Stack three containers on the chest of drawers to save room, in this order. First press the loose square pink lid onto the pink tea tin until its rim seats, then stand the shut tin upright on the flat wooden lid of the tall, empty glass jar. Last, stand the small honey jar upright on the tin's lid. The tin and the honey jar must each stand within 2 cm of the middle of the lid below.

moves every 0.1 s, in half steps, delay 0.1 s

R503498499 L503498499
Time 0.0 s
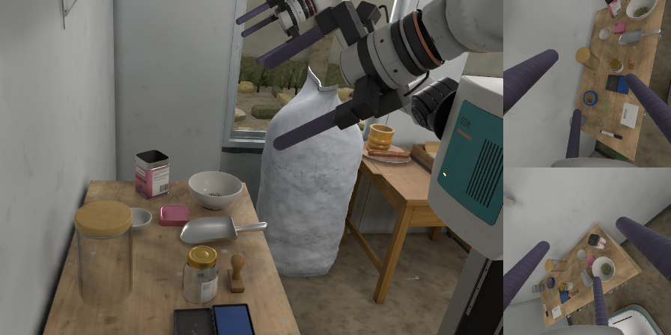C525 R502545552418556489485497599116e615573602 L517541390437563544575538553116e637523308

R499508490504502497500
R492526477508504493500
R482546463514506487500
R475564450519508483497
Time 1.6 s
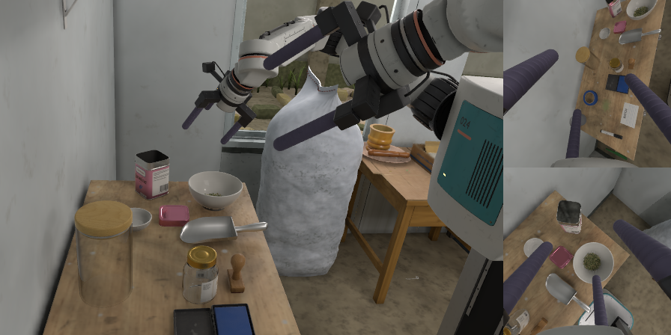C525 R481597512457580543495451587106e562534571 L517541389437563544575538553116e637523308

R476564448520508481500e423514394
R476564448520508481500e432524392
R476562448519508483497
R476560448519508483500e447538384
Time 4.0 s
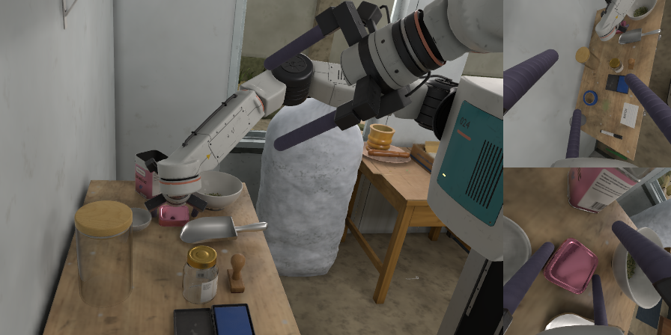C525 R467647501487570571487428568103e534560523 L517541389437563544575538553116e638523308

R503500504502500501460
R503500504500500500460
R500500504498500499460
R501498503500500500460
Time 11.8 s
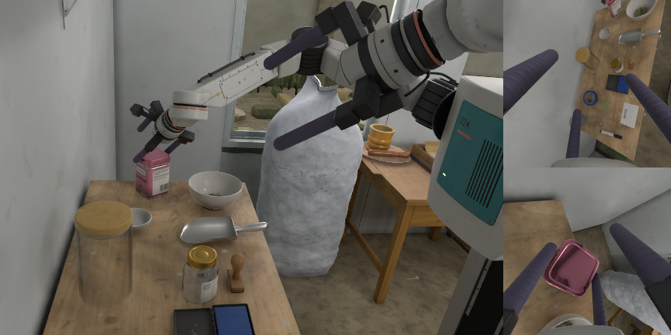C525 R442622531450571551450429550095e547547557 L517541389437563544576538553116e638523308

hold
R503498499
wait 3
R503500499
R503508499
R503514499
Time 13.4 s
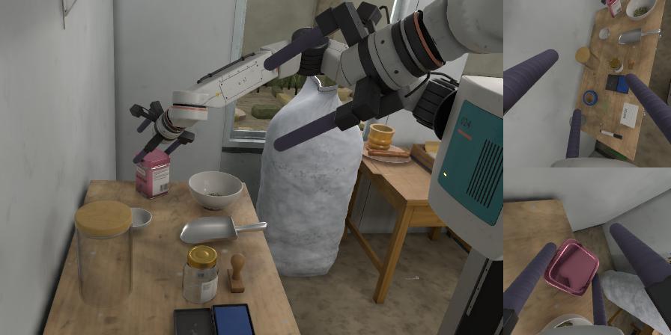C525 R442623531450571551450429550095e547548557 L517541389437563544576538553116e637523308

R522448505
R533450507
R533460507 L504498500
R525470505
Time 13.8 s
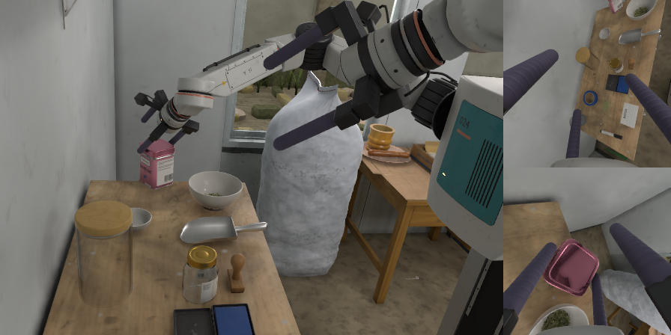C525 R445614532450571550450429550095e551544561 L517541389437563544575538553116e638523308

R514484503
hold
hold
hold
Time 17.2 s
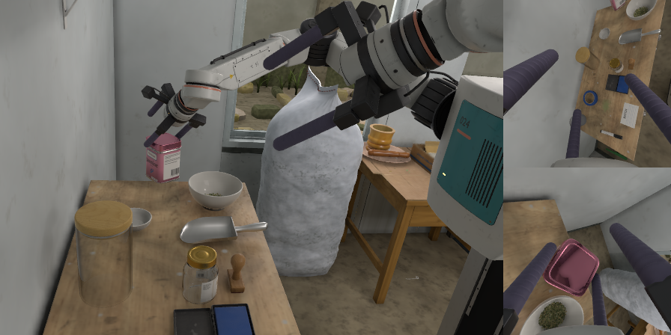C525 R448610532450571550450429550095e553542563 L517541389437563544576538553116e637523308

R510450440500482500500
R512442424500476500500
R512438415499472502500
R511440413500472500500e496486486
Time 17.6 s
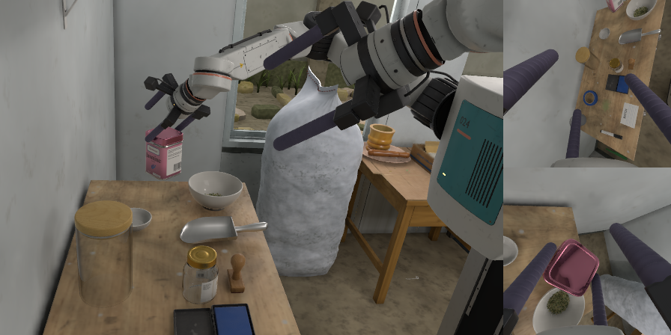C525 R450600518443571542443429541095e553537562 L517541389437563544576538553116e638523308

R513444414500472500500e493486483
R514448412500472500500
R513450409500470500500
R514452407498470499500
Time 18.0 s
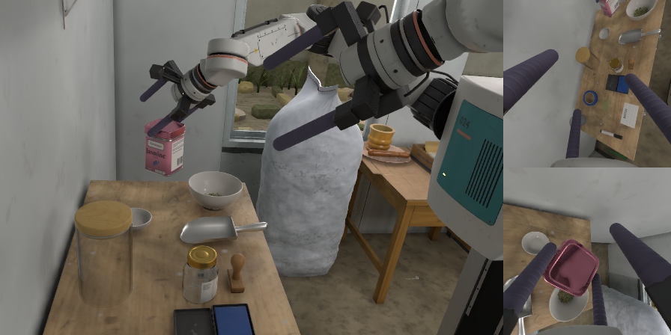C525 R453588498435571529435429528095e553532559 L517541389437563544576538553116e637523308

R515454406497470501500
R515456406499470502500
R515460406500468500500
R516462404500468500500e486496472
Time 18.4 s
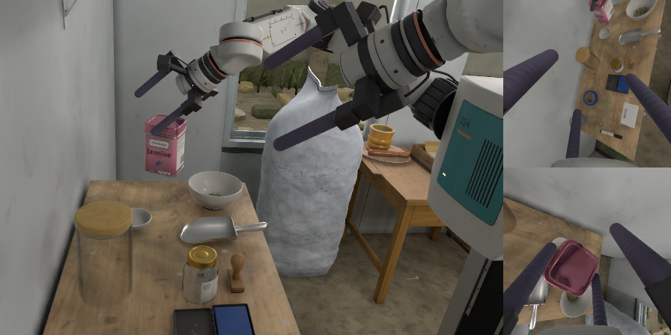C525 R456579477430571513430429512095e552528554 L517541389437563544576538553116e637523308

R517464402499468502500e483500468
R517468402499468502500e483500465
R518474400500466500500
R521482400498466499500
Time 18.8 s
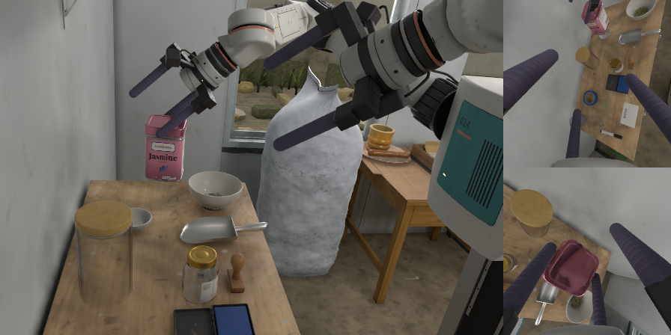C525 R459572455429570496430429495095e549527547 L517541389437563544575538553116e638523308

R520488401498468499500
R518492405499468502500
R515496426499474502500
R511496451500482500500
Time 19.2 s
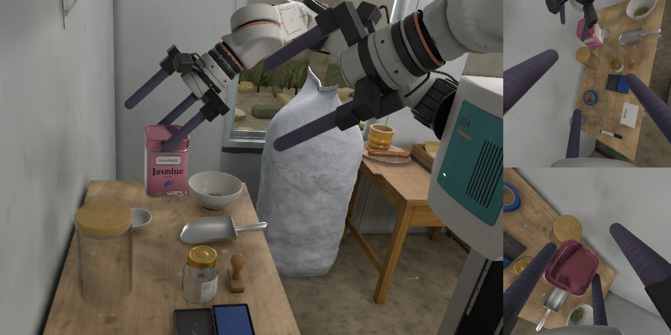C525 R463570433432571479433429478095e545527538 L517541389437563544575538553116e638523308

R507496479
hold
hold
hold
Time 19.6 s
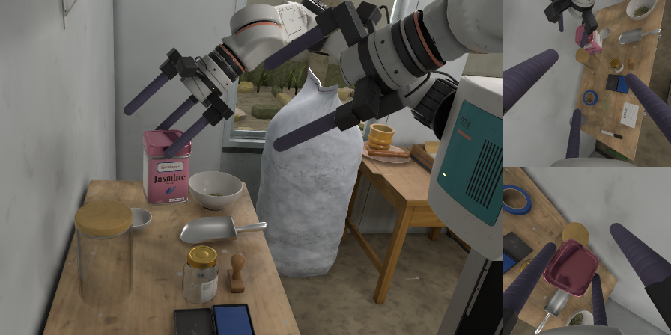C525 R464570428434571475434429474095e544527535 L517541389437563544575538553116e638523308

hold
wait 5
R502496501
hold
hold
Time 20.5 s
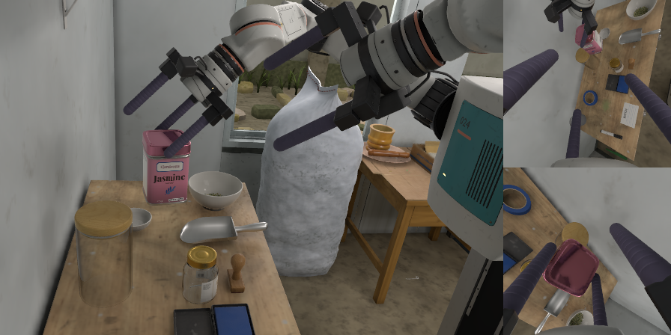C525 R464570428434571475434429474095e544527535 L517541389437563544575538553116e638523308

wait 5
R486498497
R469500490
R452502483
R439502478
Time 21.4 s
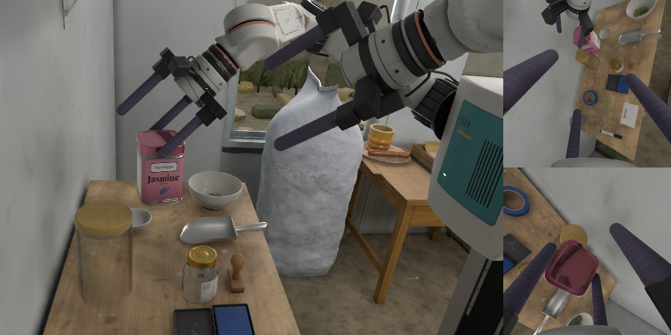C525 R459571426434571475434430474095e542529530 L517541389437563544575538553116e638523308

R436502476497500501500
R437502477e480530448
R440504481
R448510483
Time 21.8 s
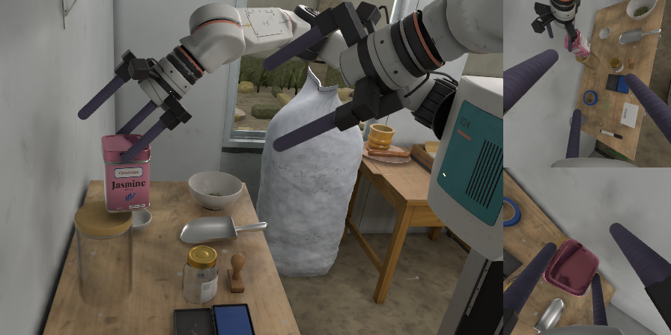C525 R444572421434571475433430475095e538534519 L517541389437563544575538553116e638523308

R471516491
R492520498
R501514503
R504506505
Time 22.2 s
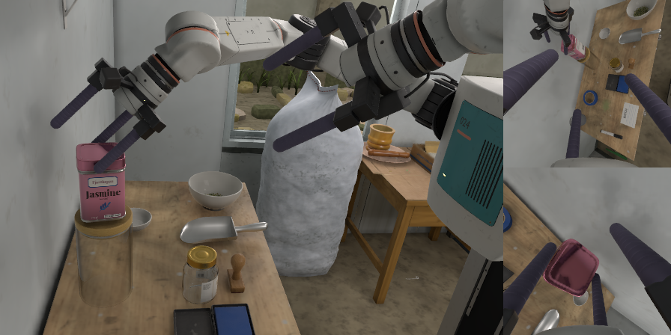C525 R438576418434571475434429475095e537536516 L517541389437563544575538553116e638523308

R504500502
R504500502500500500513
hold
R503496504
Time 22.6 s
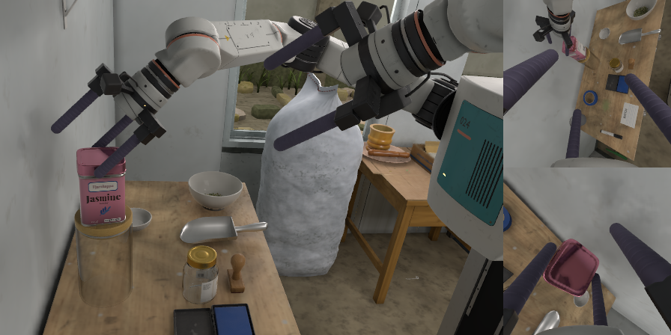C525 R438578418434571474434429475095e537537516 L517541389437563544575538553116e638523308

hold
hold
hold
hold
hold
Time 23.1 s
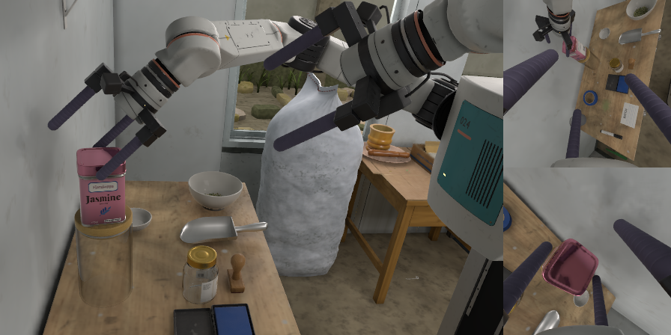C525 R438577418434571474434429475109e537537516 L517541389437563544575538553116e638523308

R503498504
R502498505
hold
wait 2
R526494512
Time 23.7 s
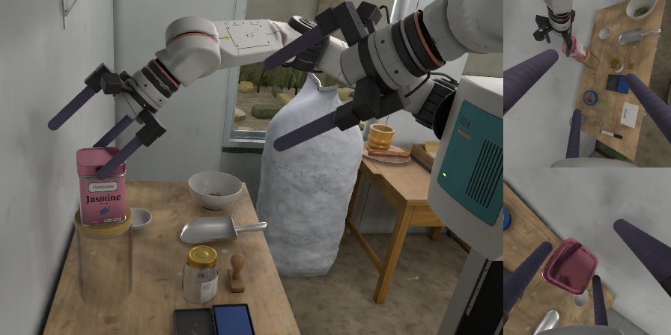C525 R438577419434571474434429475109e537537516 L517541389437563544575538553116e638523308

R550490521
R574486531
R592492537
R595514531500498500500
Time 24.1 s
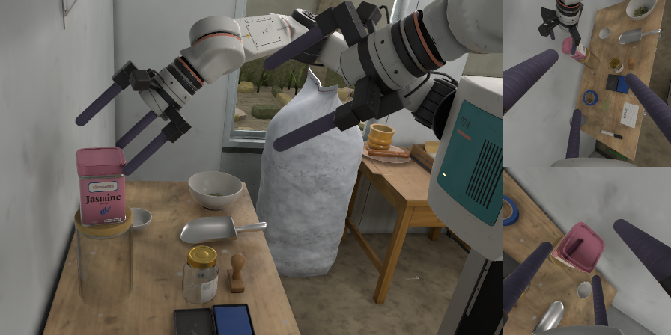C525 R450576423433570474435429475109e539534525 L517541389437563544576538553116e638523308

R590540522499496502497e510514556
R582562513499496502500
R575572509499494502500
R576576507499494502500
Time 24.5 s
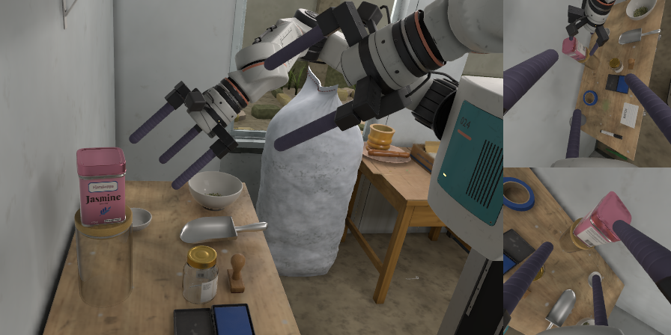C525 R469585427433568472437427474106e542534538 L517541389437563544576538553116e638523308

R576574507499496502500
R576572507498494504500
R576572507498494504497
R576574507499494502500e496536511
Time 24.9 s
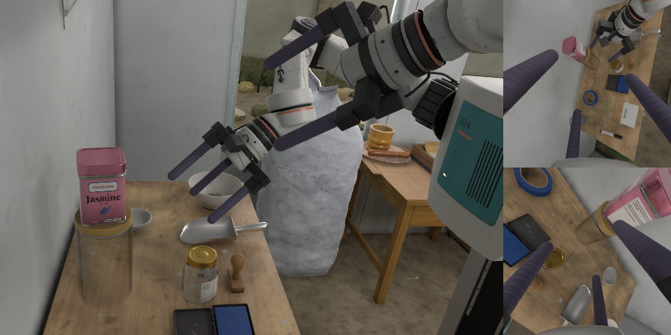C525 R485602429432566468440425472106e543540544 L517541389437563544576538553116e637523308

R569570508499496502500e494538506
R554554505498496504500e496528500
R539536503e496518498
R521518503e497512501
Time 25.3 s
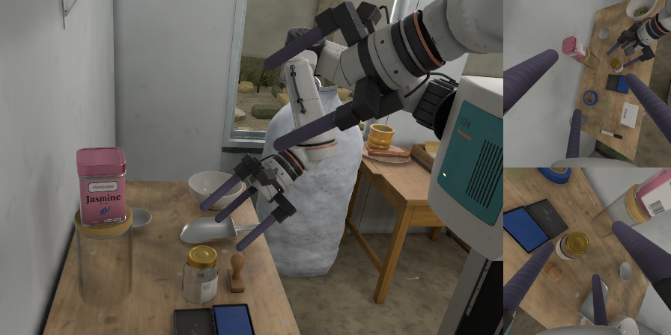C525 R498616430432564465443423471103e542546546 L517541389437563544576538553116e637523308

R508504502e498506499
Re499500497
hold
R499500502500500500497
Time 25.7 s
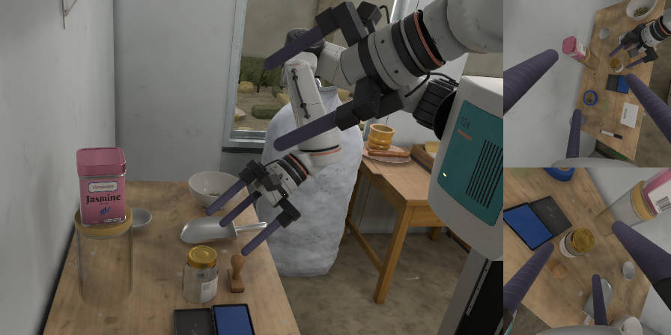C525 R500617430432564465443423471103e542548546 L517541389437563544576538553116e637523308

R490514497
R478532490502500501496
R464550483
R457558479
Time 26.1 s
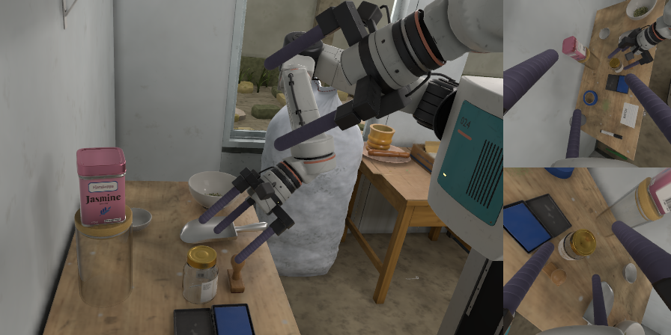C525 R496623428432565466443424470103e541549544 L517541389437563544575538553116e637523308

R459552480e486546472
R464542483
R471530486
R478520490
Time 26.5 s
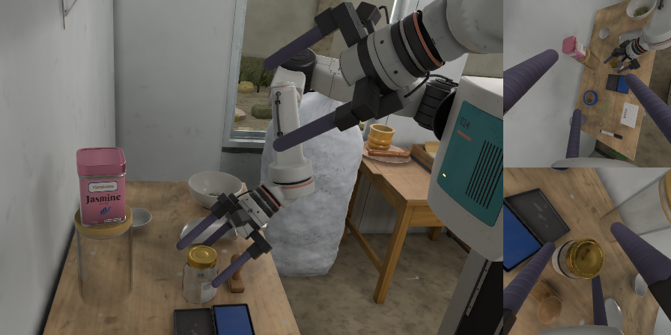C525 R486635423432565466443424470099e537558537 L517541389437563544575538553116e637523308

R489510496
R496502498499500502460
R500498500500500500460
R501498503500500500460
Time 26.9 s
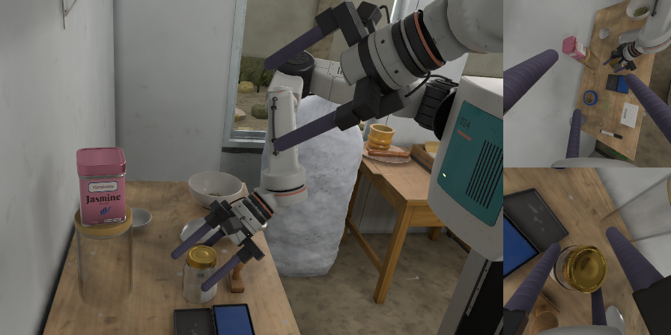C525 R485636422431564466443423470081e537560535 L517541389437563544575538553116e638523308

R499498502498500499460
R499498502498500499460
R501498503500500500460
hold
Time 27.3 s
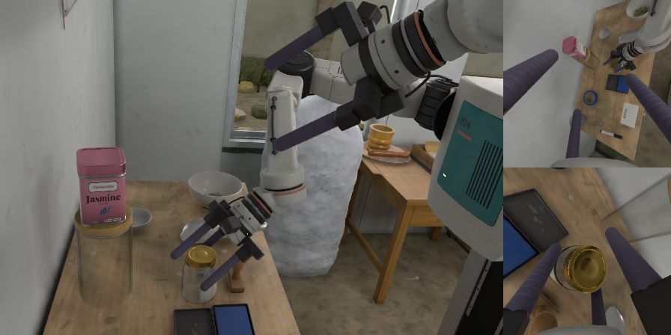C525 R484636422432565465443424471080e537560536 L517541389437563544575538553116e637523308

hold
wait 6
R505474503
R509446505
R506414506
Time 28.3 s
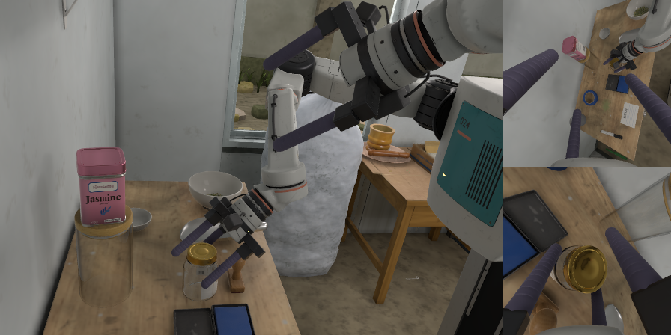C525 R485633422432565466443424471080e537559536 L517541389437563544576538553116e637523308

R500398509e512450520
R488392514e514454524
R478392515
R471392516
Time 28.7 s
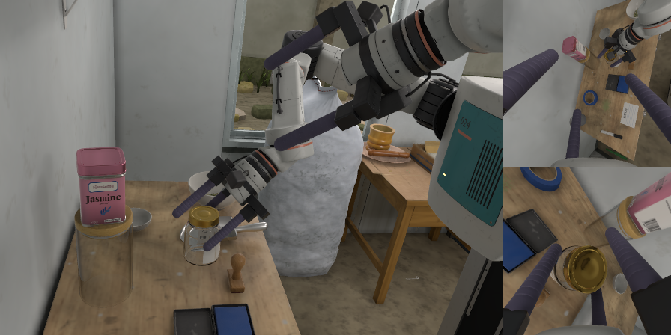C525 R483608425432565466443424470080e540545542 L517541389437563544575538553116e638523308

R471394516499502502500
R473394517
R473394517
R473394517e513468505
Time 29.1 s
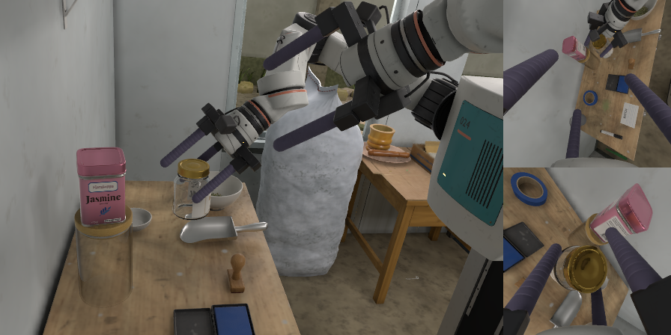C525 R476586428431564466443423471080e545534545 L517541389437563544576538553116e637523308

R473394517
R473396517
R473398515
R480418512500502500500
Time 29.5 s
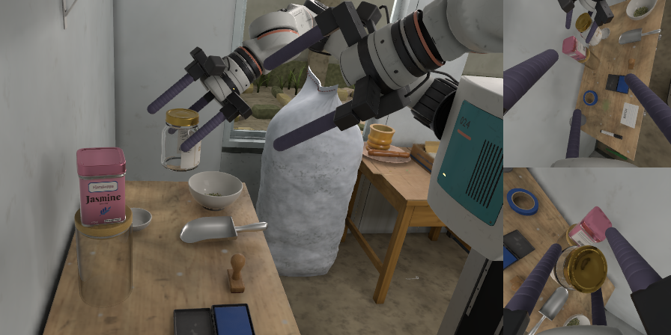C525 R470566431431564466443423471080e547529545 L517541389437563544575538553116e637523308

R488444509
R494470506
R498488504499500502500
hold
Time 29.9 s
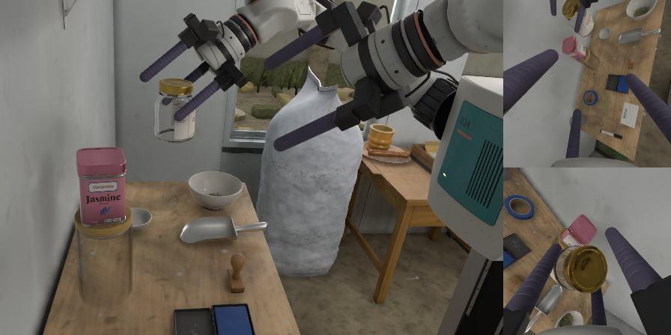C525 R467556432431564466442423471080e549524544 L517541389437563544575538553116e637523308

hold
hold
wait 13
R485498494
R464500483
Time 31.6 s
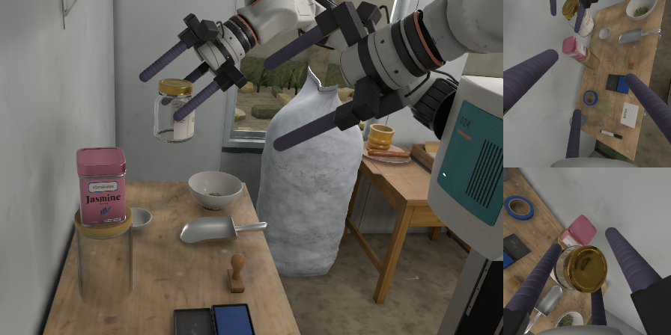C525 R467556432431564466443423472080e548524543 L517541389437563544575538553116e637523308

R445502475
R435502469
R431500467e472522439
R434498466
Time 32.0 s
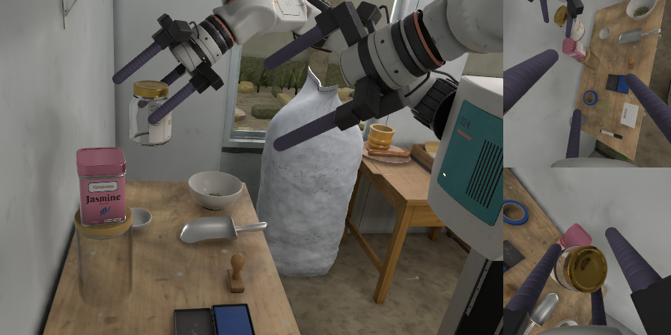C525 R455557426431565466442424471080e545525535 L517541389437563544575538553116e637523308

R437502470
R442506473
R463516484497500501500
R487522495
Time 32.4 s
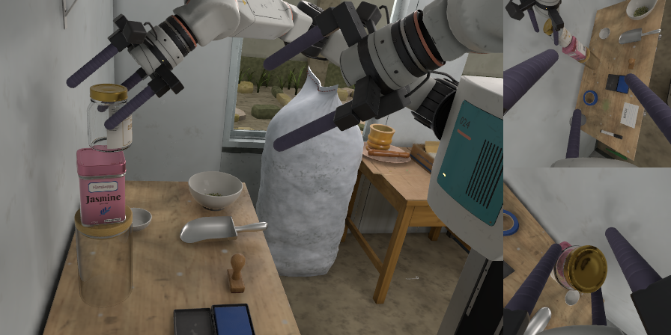C525 R441558419431565466442424471080e540529521 L517541389437563544575538553116e638523308

R500516504
R503508506
hold
R504500502500500500514
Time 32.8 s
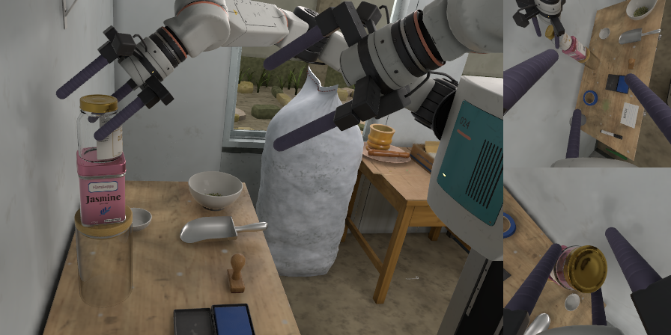C525 R439562418431564466442423472080e539532520 L517541389437563544575538553116e638523308

hold
hold
hold
hold
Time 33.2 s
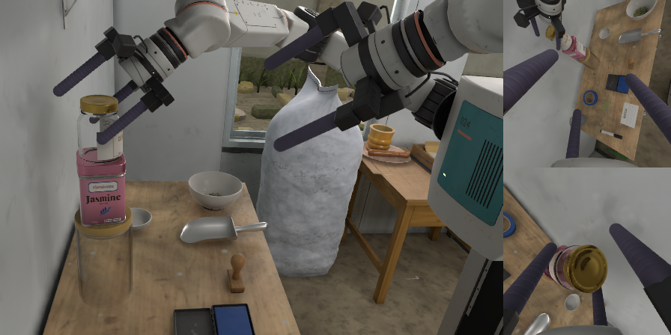C525 R439562418431564466442423472094e539532520 L517541389437563544575538553116e638523308

hold
R519494511
R538492518
R554488527500500500503
R563488535500500500508
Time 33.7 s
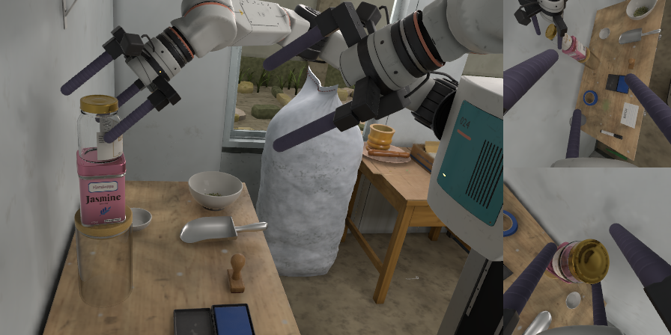C525 R443562419431564466443423472094e540531524 L517541389437563544576538553116e638523308

R569484536
R574486536501500498518
R576488537
R574490536501500498504e521494548
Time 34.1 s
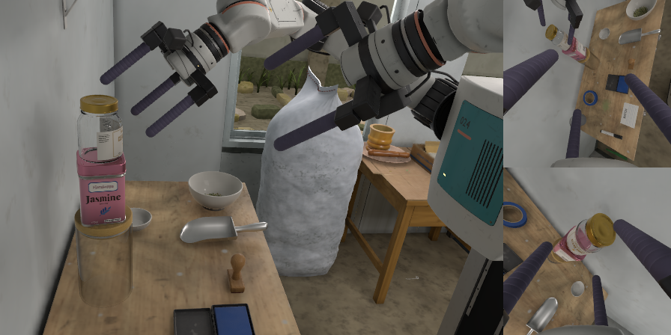C525 R457559427431564466443423472113e545527537 L517541389437563544576538553116e638523308

R559492530
R540492519
R520496509
hold
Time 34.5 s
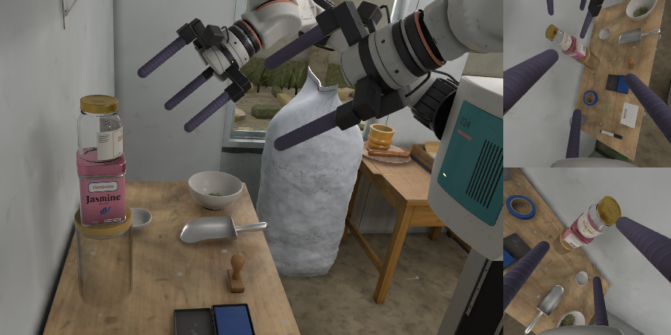C525 R470557433431564466443423472116e549525546 L517541389437563544576538553116e637523308

hold
hold
hold
hold
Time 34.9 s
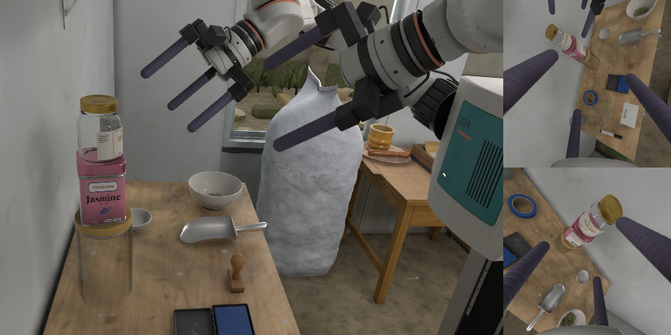C525 R470558433431564466442423472116e549525546 L517541389437563544576538553116e637523308

hold
hold
hold
hold
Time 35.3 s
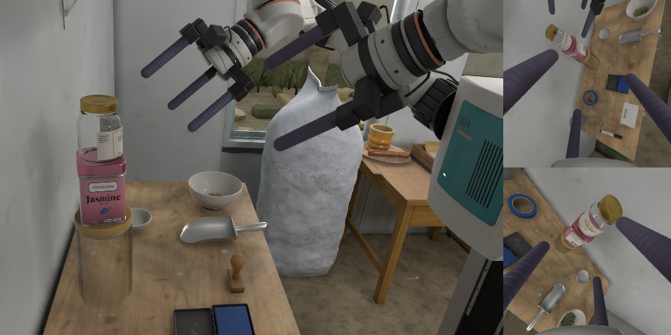C525 R470557433431564466442423472116e549525546 L517541389437563544576538553116e637523308

hold
hold
hold
hold
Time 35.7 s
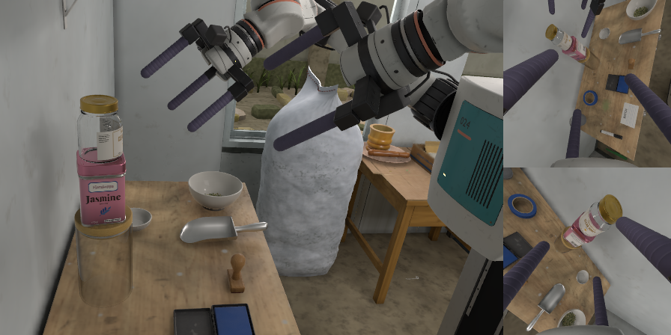C525 R470557433431564466442423472116e549525546 L517541389437563544576538553116e637523308

done
